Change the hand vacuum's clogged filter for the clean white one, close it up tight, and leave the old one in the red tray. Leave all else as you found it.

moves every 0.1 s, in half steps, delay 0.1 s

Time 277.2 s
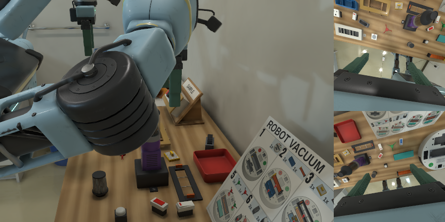C522 R500555406499600500516500401110e482534340 L442549492500600500516500401110e381508536

hold
B500502499
B500507497
B500514494
B499520491
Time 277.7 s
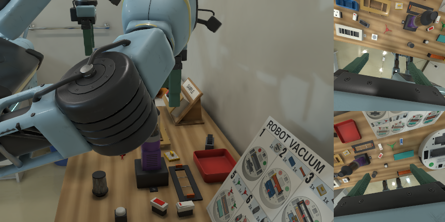C522 R500555407499600500515500401110e481534341 L443549493500600500515500401110e381507537

B499526489
B499530487
B500532486
B500533485
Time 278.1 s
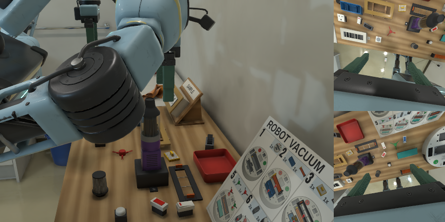C522 R498555415499600500512500401110e477534348 L443549502500600500512500401110e383507548

B499533485
B499531486
B499527488
B500522490
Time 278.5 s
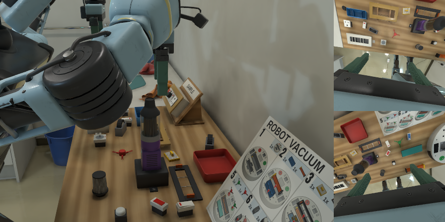C522 R495555424499600500507500400110e472534358 L445549514500600500507500400110e387508561

B500516493
B500510496
hold
hold
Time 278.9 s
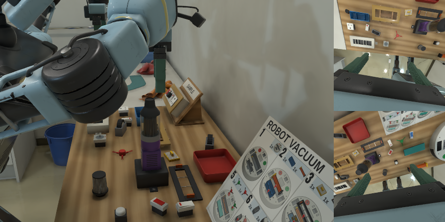C522 R495555428499600500506500400110e469534364 L446549519500600500505500400110e390508569

hold
hold
hold
hold
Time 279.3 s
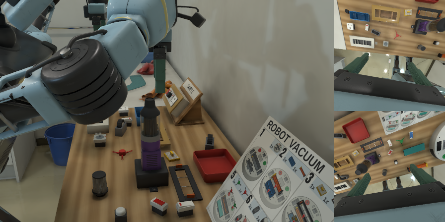C522 R495555427499600500506500400110e469534363 L446549518500600500505500400110e389508569

hold
R499502502500502500478
R497506516500508500500e498490508
R494514534500514500500e495478515
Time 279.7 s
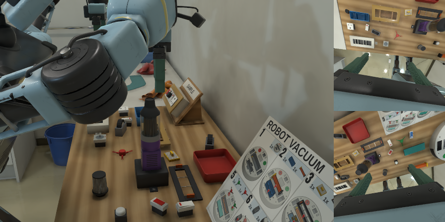C522 R495555428499600500504500400096e469534364 L446549518500600500505500400110e390508569

R488520551500522500500e492468525
R487526563500530500500e491466535
R487530567500532500500e493472544
R487528567501532498500e497484549
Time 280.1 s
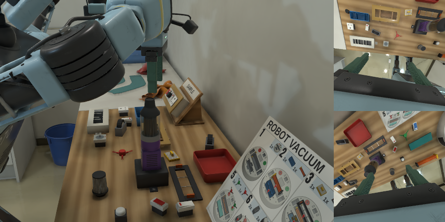C522 R492559438499600500488500401088e468528369 L446549518500600500505500400110e390507569

R485528567501532498500e501498551
R485528567502532501500e502502555
R487528567502532501500
R487526563501528498500
